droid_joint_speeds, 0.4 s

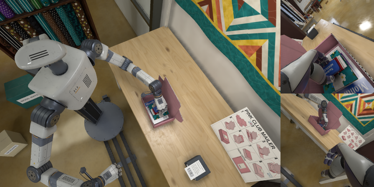R joints -3 51 8 108 90 -74 -54, 440 -329 958, 8 15 -98, 46 87 17, 16, tips 9 10 125, 20 40 114, 5 42 112, -11 44 112, -28 57 109. L joints 19 26 -23 96 42 -66 -23, 552 170 852, 5 3 -100, -71 71 -1, 40, tips 15 -13 125, 21 -69 126, 4 -69 125, -12 -68 121, -27 -88 110. Torso joints 781. Base. Camera 592 -228 2021, -18 36 -92, 92 39 -2

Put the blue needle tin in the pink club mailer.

[0.00, 0.00, 0.00, 0.00, 0.00, 0.00, 0.00, 0.84, 0.000, 0.000, 0.000, 0.000, 0.000, 0.000, 0.000, 0.000, 0.000, 0.000, 0.000, 0.000, 0.000, 0.000, 0.000, 0.00, 0.00, 0.00, 0.00, 0.00, 0.00, 0.00, 0.33, 0.000, 0.043, 0.000, 0.001, -0.055, 0.000, 0.000, -0.042, 0.002, 0.000, -0.039, 0.001, 0.000, -0.020, -0.010, 0.000, 0.000, 0.000, 0.000]
